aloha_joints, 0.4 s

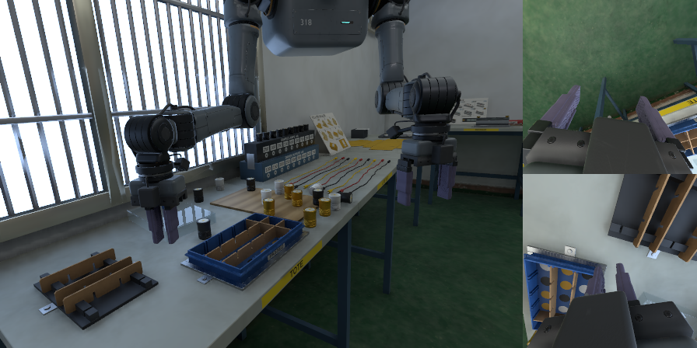R joints 5 4 39 85 -3 -91 -13, 373 -514 83, 0 0 -100, -39 -92 0, 22. L joints 12 -6 -26 81 -1 -95 28, 463 33 121, 0 0 -100, 0 -100 0, 94. Torso joints 627. Base. Camera 950 -444 332, -94 23 -24, 25 97 -6
[0.215, -0.108, -0.448, 1.422, -0.025, -1.661, 0.485, 1.00, 0.082, 0.064, 0.687, 1.485, -0.052, -1.595, -0.233, 0.24, 0.627, 0.000, 0.000, 0.000]

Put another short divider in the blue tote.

[0.215, -0.107, -0.448, 1.422, -0.025, -1.662, 0.485, 1.00, 0.249, 0.221, 0.726, 1.193, 0.088, -1.519, -0.073, 0.24, 0.627, 0.000, 0.000, 0.000]
